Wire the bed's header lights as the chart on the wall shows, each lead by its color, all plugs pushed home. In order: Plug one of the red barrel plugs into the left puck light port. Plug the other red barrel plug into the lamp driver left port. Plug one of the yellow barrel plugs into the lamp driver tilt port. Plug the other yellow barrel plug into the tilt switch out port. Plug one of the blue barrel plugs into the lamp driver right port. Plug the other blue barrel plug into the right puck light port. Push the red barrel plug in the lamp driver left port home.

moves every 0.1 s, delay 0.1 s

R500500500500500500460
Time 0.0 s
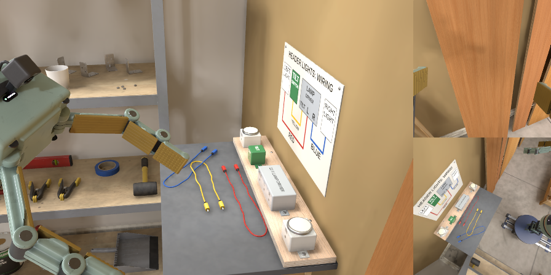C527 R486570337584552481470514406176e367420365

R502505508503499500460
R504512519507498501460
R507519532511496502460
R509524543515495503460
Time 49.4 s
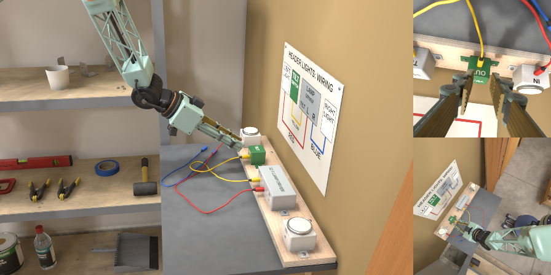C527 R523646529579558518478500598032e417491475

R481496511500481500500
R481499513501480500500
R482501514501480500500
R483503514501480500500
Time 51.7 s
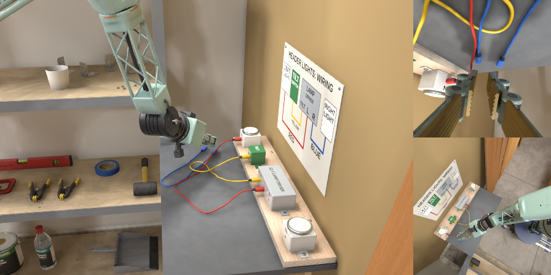C527 R503656548540556572413500549020e434498462

R498511504500496500500
R500514504500496500500
R501511503500496500500
R504506500
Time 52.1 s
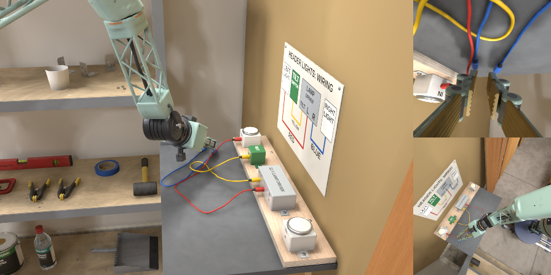C527 R502660549537556574410500545020e436502462

R507503497
R508501496
R509502496
R506504497
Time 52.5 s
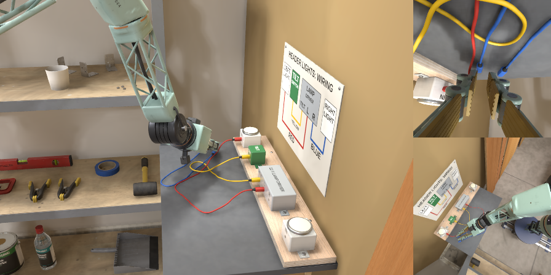C527 R506662548536556575410500543020e439504460

R502507498
R500507500
R500506500
R500503500
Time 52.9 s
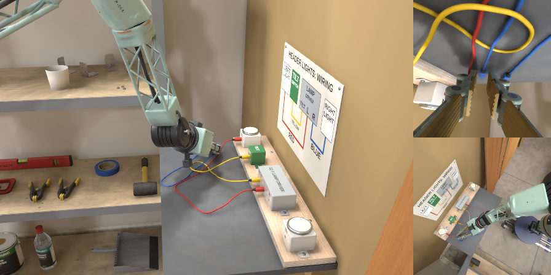C527 R506664548536556575410500543020e440507460

hold
hold
R500500500500500500480
hold
hold
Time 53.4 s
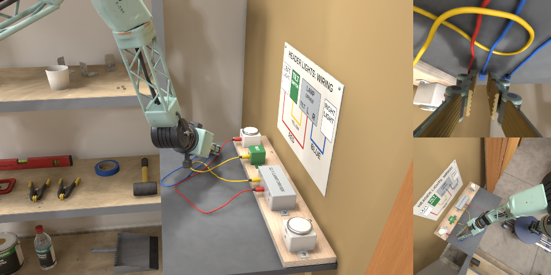C527 R506665548536556575410500543012e440507461

hold
hold
hold
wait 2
R500486500
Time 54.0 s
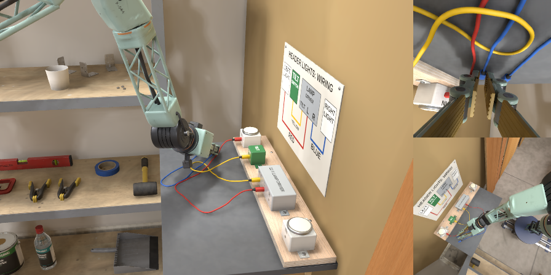C527 R506665548536556575410500543010e440507461

R500471497500502500500
R502459486500507500500
R504460475499512500500
R507472460499515500500
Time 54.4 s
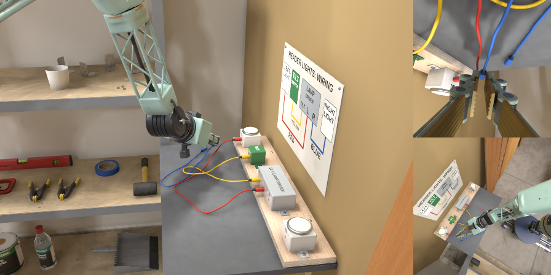C527 R507650542542556572414500551010e435494457

R508486449499517500500
R510496444500519500500
R509500443500519500500
R509501443499520499500
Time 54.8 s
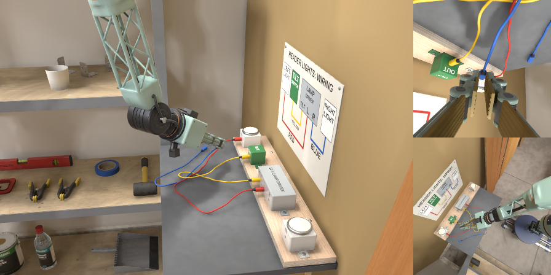C527 R511646520558556560429499570010e433486451

R510502442499520499500
R510502442498520500500
R510501442498520500500
R509501443498520500500
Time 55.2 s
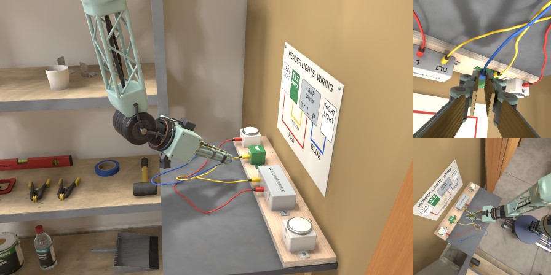C527 R515646496571556543449498586010e434484447

R509501442498521499500
R511503442498521499500
R512507445498520500500
R520517457498518500500
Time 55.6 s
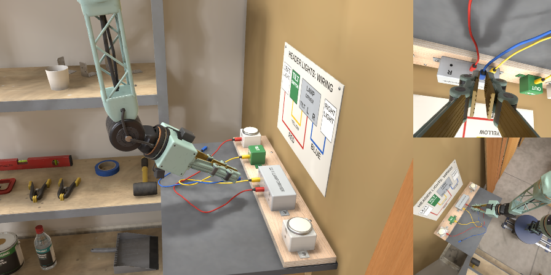C527 R519647473579556523473498596010e435483444

R526526471498515499500
R528526487498510499500
R523518497
R513509501
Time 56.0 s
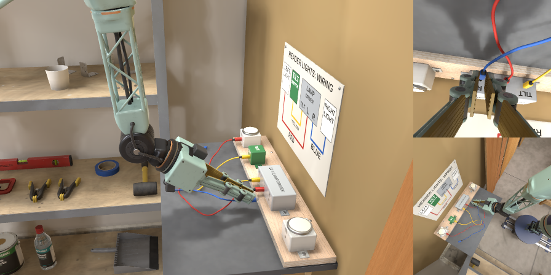C527 R530656465582556511486500599010e441493445

R505504501
hold
hold
hold
hold
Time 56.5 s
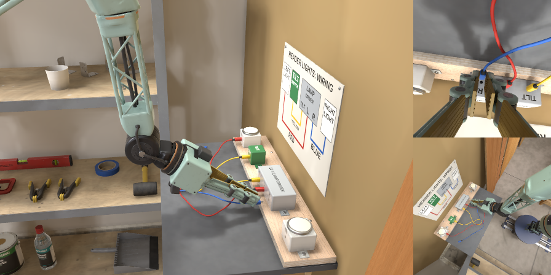C527 R531657466582556511487500599010e442494445

R501499501
R503499501
R505498501
R506498501501499500500
R505498501
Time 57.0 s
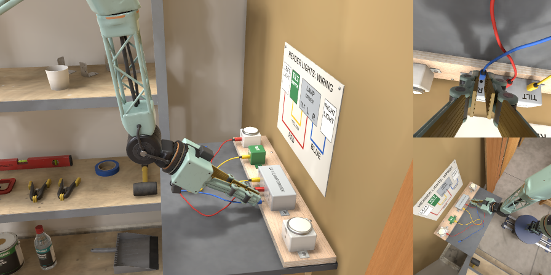C527 R532657466582556511487500599010e442494445

R505498500500499500500
R505499501
R505500501
R505500501
